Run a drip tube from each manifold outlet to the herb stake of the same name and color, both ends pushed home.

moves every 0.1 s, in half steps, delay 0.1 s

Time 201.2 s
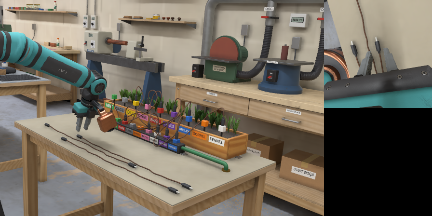C513 R420621638475593525571500570029

R492542506
R496532502502500500500
hold
hold
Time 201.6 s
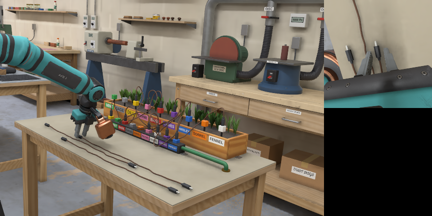C513 R418628640475593525571500570029

hold
hold
R498500498500500500472
hold
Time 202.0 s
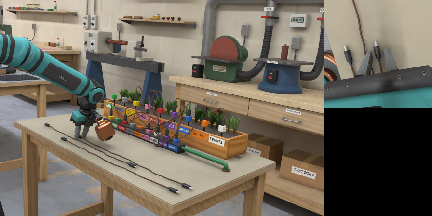C513 R418629640475593526571500570028

hold
hold
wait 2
R500478498
R500454500500498498500
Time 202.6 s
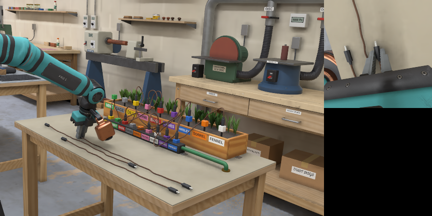C513 R418629640475593526571500570013

R502422500498494490500
R504404502496490482500
R510402504496484472500
R514410506494478464500
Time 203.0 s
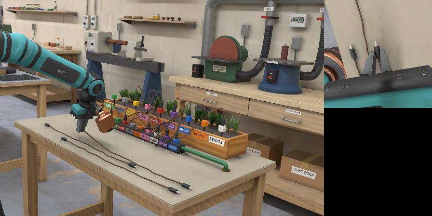C513 R418620640478595524569498572013

R518420508494476460500
R520424510491474456500
R522424510493476456500
R522426510493476456500
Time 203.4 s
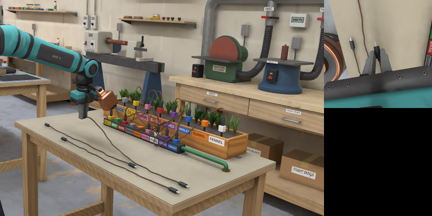C513 R421606642496598519558487581013

R526428510493476458500
R530430514491474458500
R538436518491474456500
R544444521491474456500
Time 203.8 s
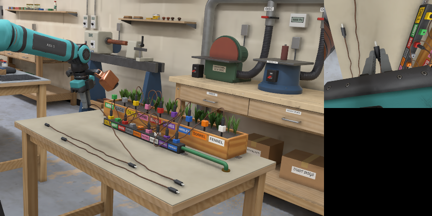C513 R425594643518597515541479589013

R552454523493474456500
R560464525493476456500
R564474529493476456500
R566484529493476456500
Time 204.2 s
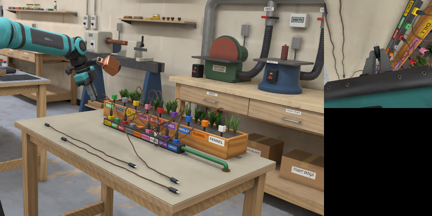C513 R434586647539591515522475594013

R566492531493474456500
R568496529493474456500
R568502531493474456500
R568508529493474458500
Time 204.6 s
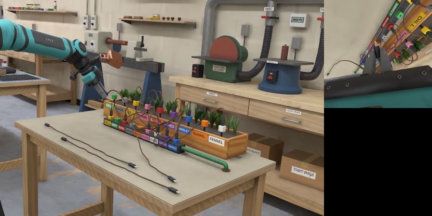C513 R445585653558579518502477597013

R564518529493474458500
R562526527493474456500
R554538523493476456500
R546550519493476456500
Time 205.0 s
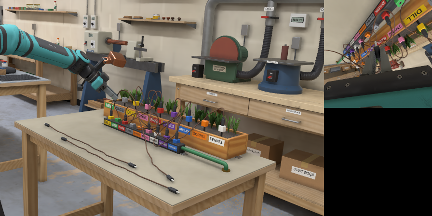C513 R456587658572564525482483597013

R538562518491474456500
R536568516491474458500
R544568519494478466500
R556564525496484476500
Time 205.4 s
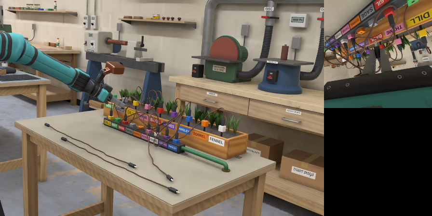C513 R463597661582546533466494594013

R558550525
R550534521500496494500
R532514512
hold
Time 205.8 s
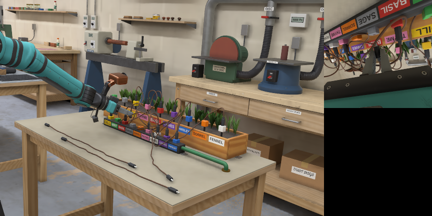C513 R472606666584538538459500591013

hold
hold
hold
hold
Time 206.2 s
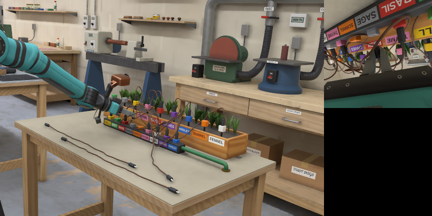C513 R474607666584538538459500591013

R498504500
R498510500
R500514500500502500500
R500516498
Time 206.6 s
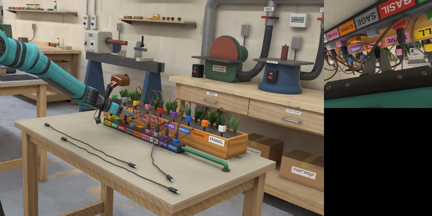C513 R474608667584538538459500591013

R500518498
R498520498
R500520498
R500524498
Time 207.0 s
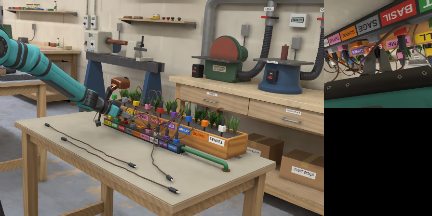C513 R474611667585538537460500591013

R500528498
R500530498
R500528500
hold
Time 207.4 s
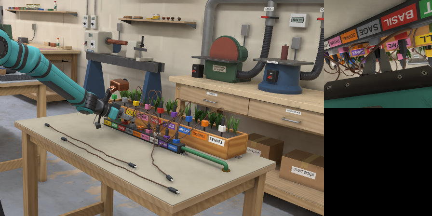C513 R474613667585536538459500591013

R500510500
R500502500
R500498500
R500494498
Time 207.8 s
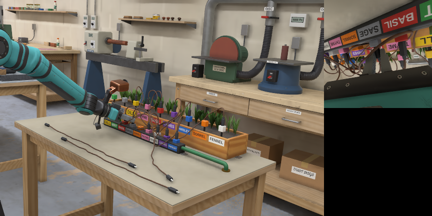C513 R474613667585536538460500592013

hold
hold
hold
R500494498500500500511
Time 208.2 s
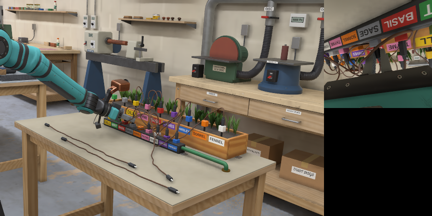C513 R474613667585538537460500591013

hold
hold
hold
R488494494
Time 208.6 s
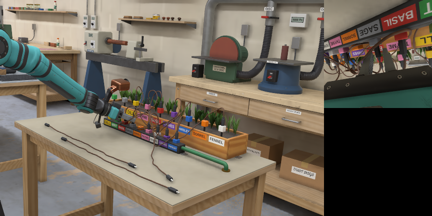C513 R474613667585538537460500591024

R470484486500498500500
R452464473498496502500
R443438459492494504500
R451422453484490510500
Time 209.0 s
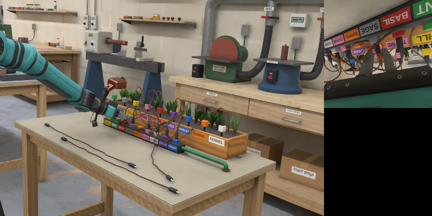C513 R469610664584538538458501591024

R469414454476484514500
R492416460470480518505
R509424458468476520500
R519432454466474520500
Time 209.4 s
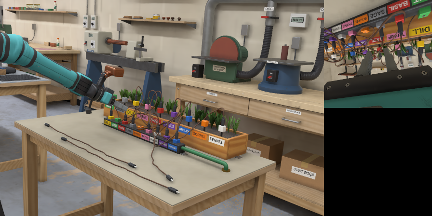C513 R465596657577550539451509587029

R525444442466472520500
R529454434464472520500
R533466426464470520500
R535472422464470520500
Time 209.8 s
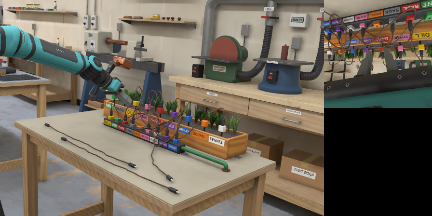C513 R469588648565566538437519575029

R537480420466468518500
R539484416466468518500
R541488411466466516500
R543492409464466514500
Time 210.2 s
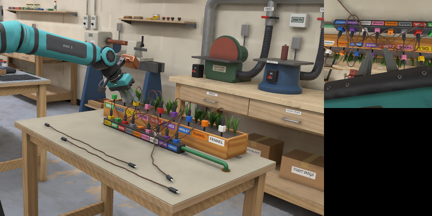C513 R476585634550580534422524558029

R545494405466466514500
R545496403466466512500
R547496401466466512500
R547498399466464512500
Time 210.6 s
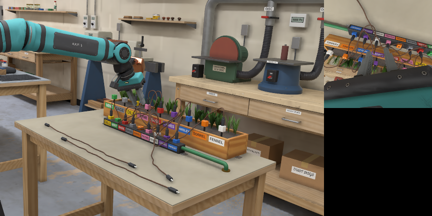C513 R483584619538589526411527537029

R549498397466464510500
R549498395466464510500
R551498395466464508500
R551498395466464508500
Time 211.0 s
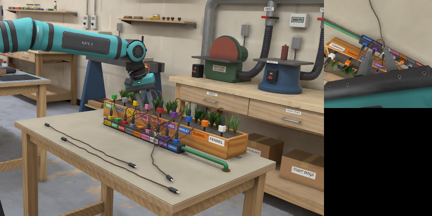C513 R492584602528595515404526512029

R551498395466464508500
R549496395464464508500
R547498397464466508500
R547498399462468506500
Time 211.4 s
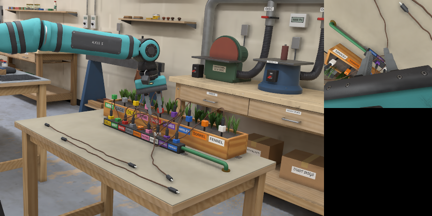C513 R500584585521598502403521487029

R547498401462468506500
R547498403460468506500
R547500401460470508500
R545508403462472506500
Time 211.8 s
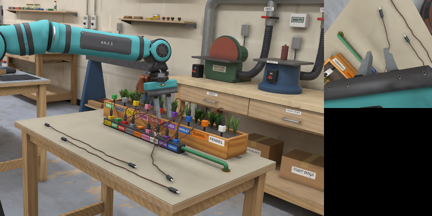C513 R508584569518597485407512465029

R541528409468478506500
R535552426474484504500
R521566454
R510564476492496500500
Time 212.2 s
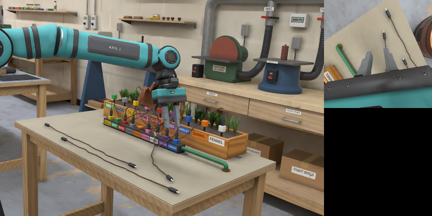C513 R515590554517594471412501453029

R500540492
hold
hold
hold
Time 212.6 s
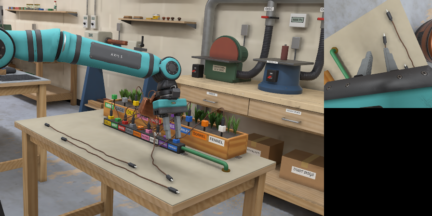C513 R516597553517593469412500452029

hold
hold
hold
R496496502
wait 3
R496512488
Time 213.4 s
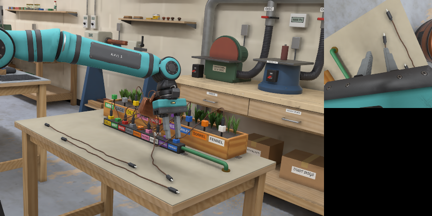C513 R516597553517593469412500452029

R494530478500504500500
R492550466500506500500
R490564460500510500500
R490580460500510498500
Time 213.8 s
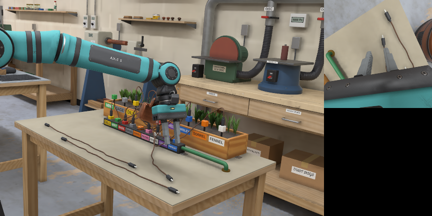C513 R515603549516593468411500454029

R490590462500510498500
R492594472
R494588482500504500500
R496576490
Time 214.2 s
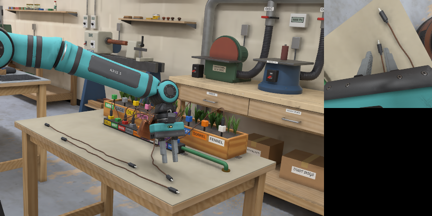C513 R514618544515593468409500458029

R496562494
R496544496
R496530498
hold
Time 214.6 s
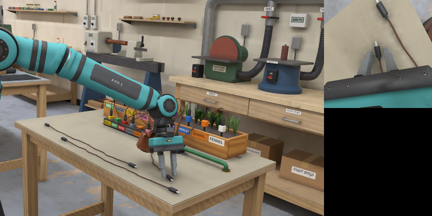C513 R514628543515593467409500459029

R498504500
hold
R498500500500500500472
hold
hold
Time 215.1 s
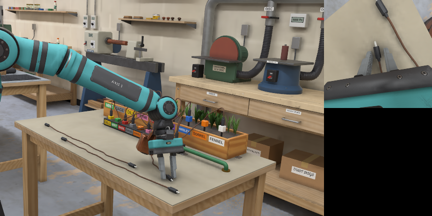C513 R514629543515593467409500459019

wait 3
R498478500
R498454500
R496418504502502498500
R492394512506504498500
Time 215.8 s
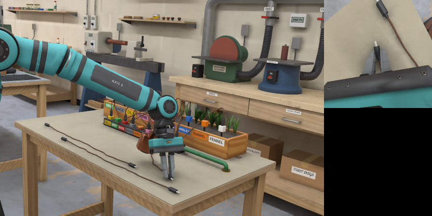C513 R514627543515593467409500459012

R486380528510508496500
R481374546516512494500
R473376564522518492500
R467382578528522490500
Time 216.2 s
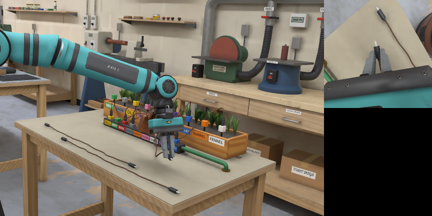C513 R513609547515595471407504462012

R463394594532524488500
R459408607534526488500
R453426619536526488500
R450442627536526488500
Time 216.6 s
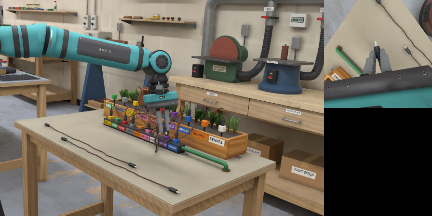C513 R507591561519597485404515476012

R448456633536526486500
R448468637536526486500
R446478639536526486500
R446482639536526488500
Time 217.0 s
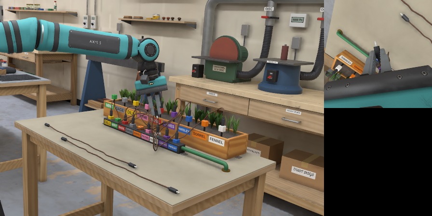C513 R499583582525597501403525495012

R446486639536526488500
R446488639536526486500
R446488639536526486500
R446488639536526486500
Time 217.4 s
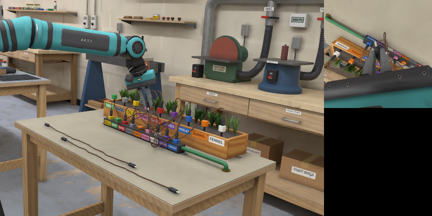C513 R491581605533593515406531516012

R446488639536524486500
R448490639536524486500
R448490639536524486500
R448490637536526488500
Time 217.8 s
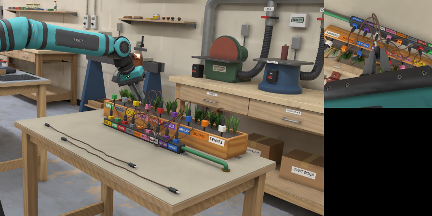C513 R482579628544586527413533536012

R446488637536526488500
R446488637536524488500
R446488635536524486500
R448488635536524486500
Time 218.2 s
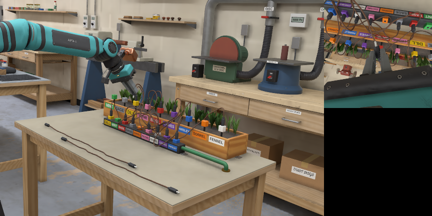C513 R474577651554576535422530555012

R450488635534526486500
R450486635534526488500
R450488633534524488500
R448490633536524488500
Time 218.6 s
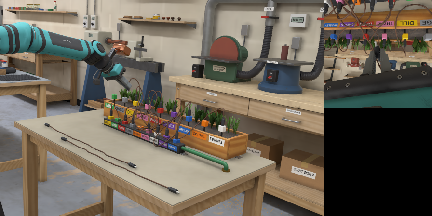C513 R466575673565564540434524571012

R448490631536524486500
R450494631534526486500
R450496631532524488500
R452504629530522488500
